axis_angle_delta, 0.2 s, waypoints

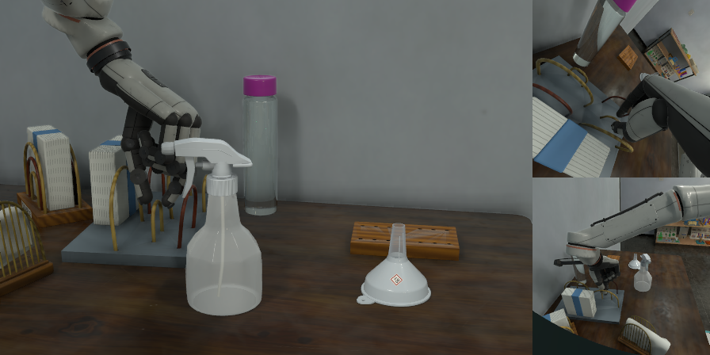R 644 259 84, -20 -1 -98, 44 -89 -8, 2, tips 21 49 177, 23 84 178, 9 62 105, -14 57 94, -30 56 84. Camera -115 -462 400, 79 55 -27, 57 -82 -1

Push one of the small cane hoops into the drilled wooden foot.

position: 0.0 0.0 -0.3; gripper: 0.0; thumb: 0.0 0.5 0.0; index: 0.0 -0.6 0.0; middle: 0.0 0.0 0.0; ring: 0.0 0.0 0.0; little: 0.0 0.0 0.0
